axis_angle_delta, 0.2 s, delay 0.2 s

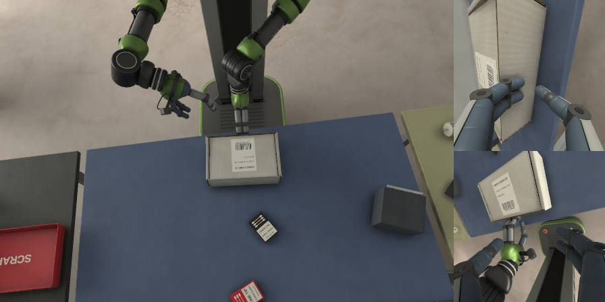R 399 -120 200, 12 44 -89, -16 -88 -45, 79, tips 0 -49 146, 12 48 147, -12 48 147. L 405 7 44, 74 2 -67, -67 -1 -74, 15, tips 0 17 145, 12 -16 147, -12 -16 146. Base. Camera 868 18 1016, -37 -6 -92, 2 100 -8

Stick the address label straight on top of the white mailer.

right position: -0.1 -0.2 0.0; rotation: -0.41 0.44 -0.80 0.5; gripper: 8.0; thumb: 0.0 0.0 0.0; index: 0.0 0.0 0.0; middle: 0.0 0.0 0.0
left position: 0.8 0.0 0.0; rotation: 0.33 -0.18 -0.93 0.2; gripper: 1.5; thumb: 0.0 0.0 0.0; index: 0.0 0.0 0.0; middle: 0.0 -0.1 0.0
base: 0.0 0.0 0.0
